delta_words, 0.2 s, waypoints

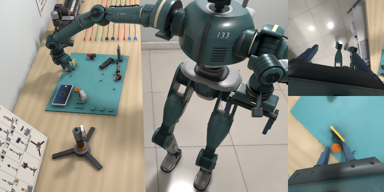R -443 1003 1209, 13 98 17, 82 -1 -58, 42. L 311 653 532, 0 100 0, -85 0 53, 110. Base. Camera 1025, 0 71 70, 100 0 0

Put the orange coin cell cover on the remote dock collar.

R right 1 tipaway 0 open 1 L right 0 B500500500
